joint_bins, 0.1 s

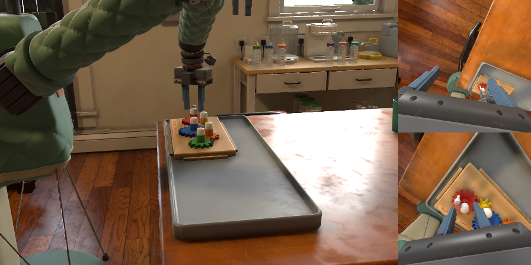R joints -54 139 60 131 108 -70 35, 553 -111 95, 0 0 -100, 71 -70 0, 40. L joints 118 31 -92 88 -67 103 -121, 786 89 367, 0 0 -100, 0 -100 0, 110. Torso joints 444. Camera 253 -1308 420, 24 92 -32, 96 -26 -3

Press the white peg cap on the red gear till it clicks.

129 128 128 128 129 127 127 93 128 128 128 128 128 128 128 255 128
